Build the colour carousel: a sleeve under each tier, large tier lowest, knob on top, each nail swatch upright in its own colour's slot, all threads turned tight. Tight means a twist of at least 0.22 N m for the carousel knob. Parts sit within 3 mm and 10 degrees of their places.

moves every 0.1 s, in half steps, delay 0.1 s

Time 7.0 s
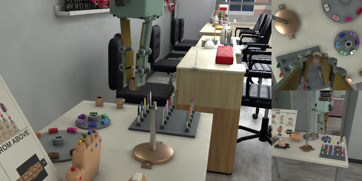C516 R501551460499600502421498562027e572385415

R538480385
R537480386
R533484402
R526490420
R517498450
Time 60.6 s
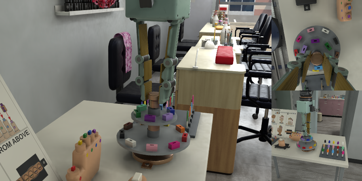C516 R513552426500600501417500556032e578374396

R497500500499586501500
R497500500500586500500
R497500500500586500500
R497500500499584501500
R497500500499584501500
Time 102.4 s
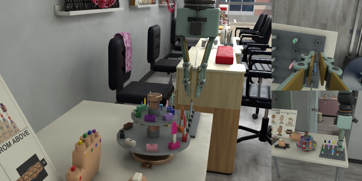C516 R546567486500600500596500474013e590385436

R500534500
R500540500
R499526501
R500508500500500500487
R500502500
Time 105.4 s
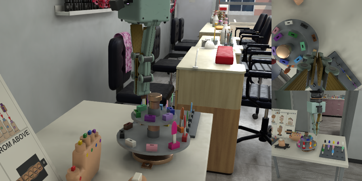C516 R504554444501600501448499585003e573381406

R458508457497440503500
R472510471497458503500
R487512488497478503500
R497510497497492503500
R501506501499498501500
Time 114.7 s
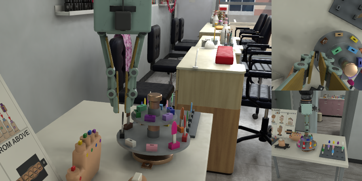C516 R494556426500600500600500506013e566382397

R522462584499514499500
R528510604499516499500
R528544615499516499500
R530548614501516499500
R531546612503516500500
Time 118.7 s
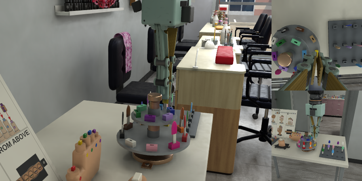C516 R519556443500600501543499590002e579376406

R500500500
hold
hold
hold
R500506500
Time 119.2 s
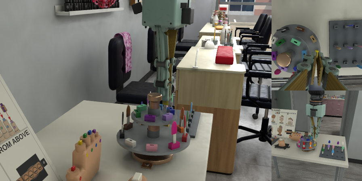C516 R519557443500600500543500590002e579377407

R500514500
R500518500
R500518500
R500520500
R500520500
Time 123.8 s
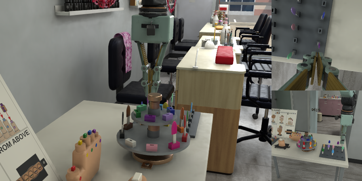C516 R514573502500600500404500527003e572402445

R497398483500532500500
R494390466499554499500
R489410434499564499500
R484436404499564499500
R479464383497564497500
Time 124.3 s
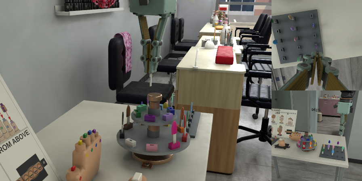C516 R513550495499600501418499557003e579389433

R479474375496566499500
R479482375496566499500
R479482375496566499500
R479482375494564500500
R479480375494564500500
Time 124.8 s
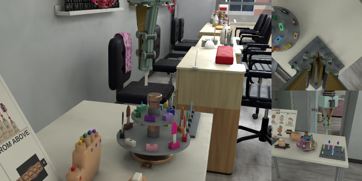C516 R507543464500600502464498593003e579379413

R479480375494566500500
R477482373496566499500
R477486373496566499500
R479496375494564500500
R482532392496564502500
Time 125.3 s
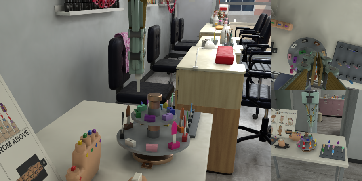C516 R501538432500600502522498598003e580373395

R485570414496564502500
R490588449496556502500
R495580476494544503500
R500556494494528503500
R500532500497514503500
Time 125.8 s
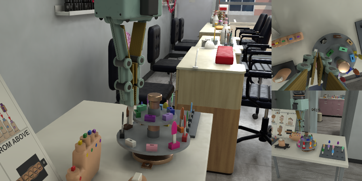C516 R498552414501600501567498575003e570377389

R501512501
hold
hold
hold
R500508497
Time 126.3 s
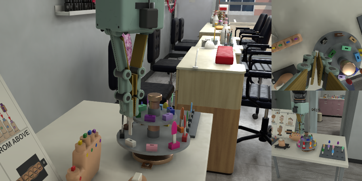C516 R498557414500600500571500570003e568379390

R501514496
R501518496
R501518499
R500520500
R499520501
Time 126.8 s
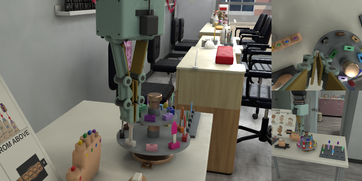C516 R498560413500600500571500570003e565381390

R500512500
hold
hold
hold
R500500500500500500510
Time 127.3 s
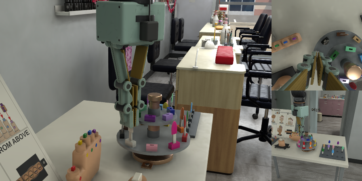C516 R498562413500600500571500570003e564382391

R500500500500500500507
hold
hold
R499496501500502500500
R500466503500508500500
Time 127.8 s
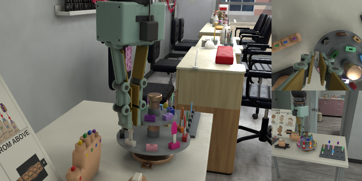C516 R498562413500600500571500570013e564382391

R503434506500514500500
R512406520500528500500
R519406541499540499500
R533434573499546499500
R543472597499548499500
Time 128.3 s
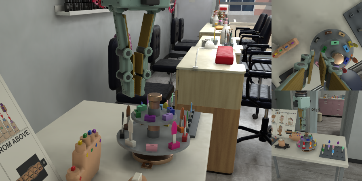C516 R501544419499600500585501552013e576374390

R548510606500548497500
R549530608500548497500
R549544605501548499500
R548552604503548497500
R545560598504548498500
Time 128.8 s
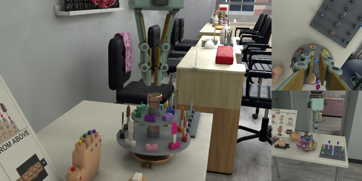C516 R513548445499600498599501512013e581375404

R540568588504546498500
R533570567504540498500
R521566545504532498500
R510548521504522498500
R504528507504512498500
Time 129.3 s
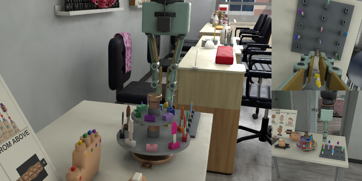C516 R521564463500600498597500477013e577384421

R500512500
R500504500
R500502500501500501500
hold
hold
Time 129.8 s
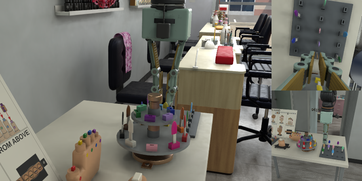C516 R522567463500600500596500474013e575386422

R499522501
R501540501
R501540501
R501518499500500500487
R500502500
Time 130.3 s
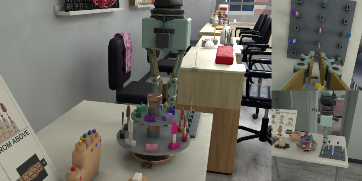C516 R522573463500600500596500474013e572389425

hold
hold
hold
hold
hold
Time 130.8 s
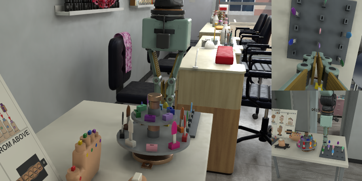C516 R522573463500600500596500474003e572389425

hold
R500496500
R500472500500496500500
R499448499500488500500
R496446493500466500500
R490462488500442497500
R487478482500428497500
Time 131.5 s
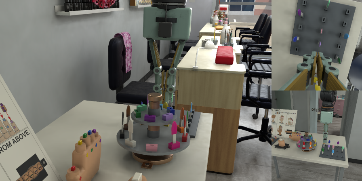C516 R521565463499600500599501485002e577384421

R483480478499426499500
R481484476499426501500
R480486475500426500500
R480490472500426500500
R480490472500428500500
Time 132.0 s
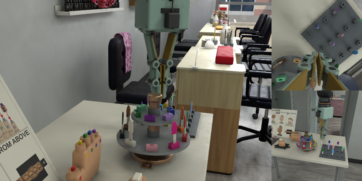C516 R517560457500600500587500549002e576382416

R480490472497428500500
R480488472497428500500
R480490475499426501500
R481490474500426500500
R480490472500426500500
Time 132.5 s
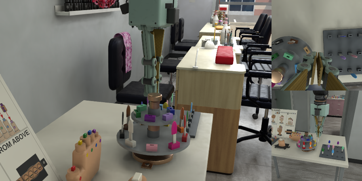C516 R512557450500600500539500592002e575381411

R480492472500430500500
R482496478499438501500
R485500483499450501500
R493504490497470500500
R496508496497488500500
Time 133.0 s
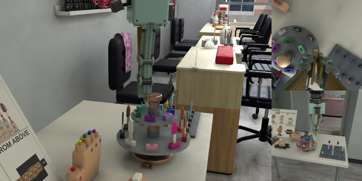C516 R507556444500600501481499598002e573380407

R500506500499496501500
hold
R500500500
hold
hold
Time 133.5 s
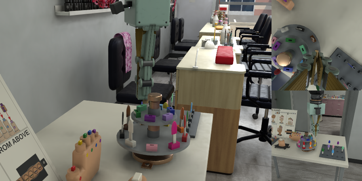C516 R507557444499600500475500597002e573381407

hold
R501506499
R501514499
R500518500
R500518500
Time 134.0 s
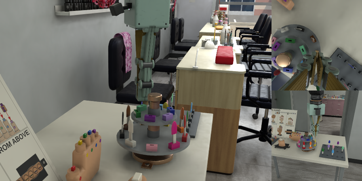C516 R507558443500600500475500597002e572382408

R500520500
R500520500
R500512500
hold
hold
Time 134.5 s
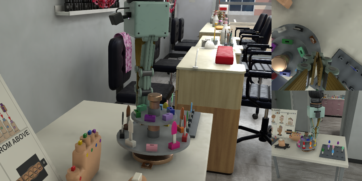C516 R506563444500600499475500597002e569384409

hold
R500500500501500499510
R500500500501500499507
hold
hold
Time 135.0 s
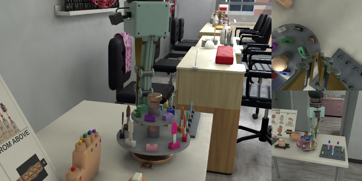C516 R506562443500600500475500597015e569384409

R500496500500498500500
R500470500500492500500
R502440504500484500500
R510418518500468500500
R521424539500452500500
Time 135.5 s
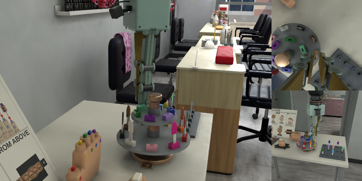C516 R507556444500600500469500595013e572381407

R533460564499444499500
R543504580499442499500
R546542588499442499500
R546556585501442499500
R544560581503444500500
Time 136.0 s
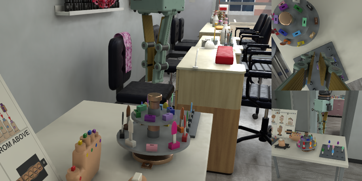C516 R515550459500600499429500571013e581378414

R540562577503444500500
R537554566503452500500
R527546553503462500500
R518532531504476498500
R509520517504486498500
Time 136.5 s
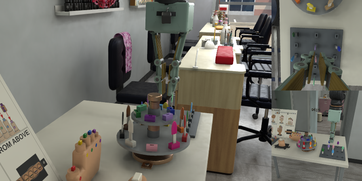C516 R525564477500600498405500532013e580387430

hold
hold
hold
hold
R500524500
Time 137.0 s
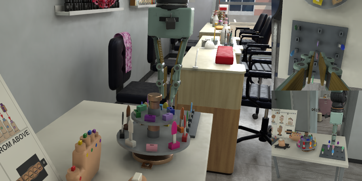C516 R526566479500600500404500526013e579388431

R500542497
R499540499
R500516500501500501487
hold
hold
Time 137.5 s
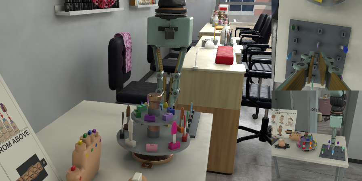C516 R526573479500600500404500527011e576392434

hold
R500496500
R499468499500502500500
R500434497500506500500
R498404484500520500500
